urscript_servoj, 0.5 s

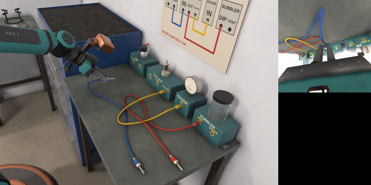R joints -16 -14 126 -44 42 69, 611 47 98, 61 -32 -73, 45 89 -1, 13. Camera 232 -662 606, 51 62 -59, 79 -61 4
servoj([-0.2761, -0.2365, 2.1985, -0.7754, 0.7362, 1.2111])
rq_move(224)

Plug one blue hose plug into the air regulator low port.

servoj([-0.2540, -0.0008, 2.0320, -0.6582, 0.4985, 0.9278])
rq_move(255)
